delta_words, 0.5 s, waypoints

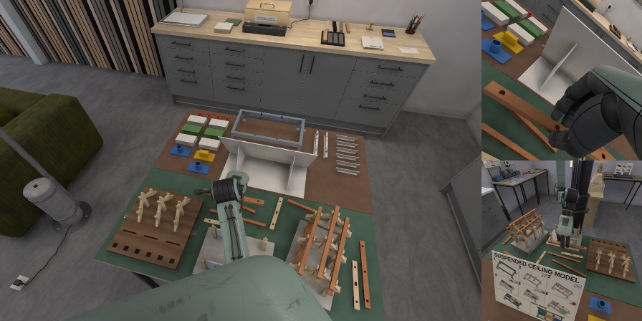R -28 784 486, 0 100 2, 25 -3 97, 13, tips 19 38 149, 31 70 150, 8 71 150, -13 52 67. Base. Head 72 50. Camera 947, 0 76 64, 100 0 0

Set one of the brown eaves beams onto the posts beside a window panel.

R right 19 up 11 near 116 close 13t500510497i499494498m500495498r500500500 B500500500 E499500
